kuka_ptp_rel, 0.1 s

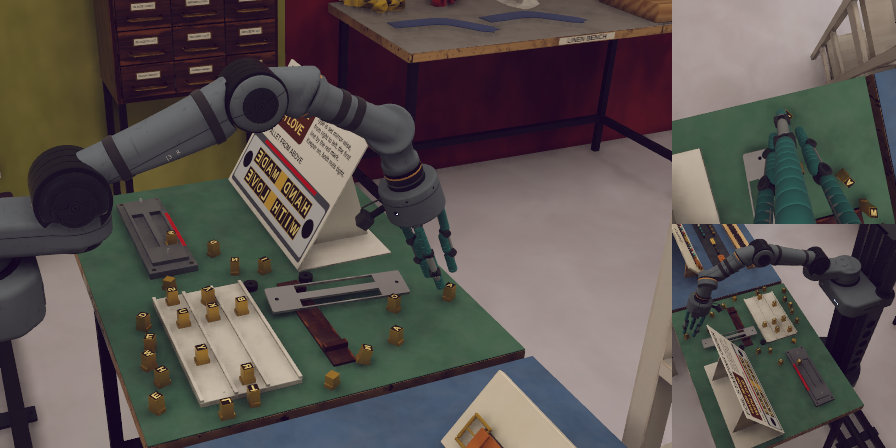R joints 13 -10 60 58 -14 47 -43, 809 -66 46, 36 -4 -93, 46 -86 21, 36. Torso joints 743. Base. Camera 80 -1230 853, 37 81 -47, 91 -40 2

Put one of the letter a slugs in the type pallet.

PTP_REL {A1 0.04, A2 0.04, A3 0.74, A4 -0.87, A5 0.29, A6 0.12, A7 -0.83}
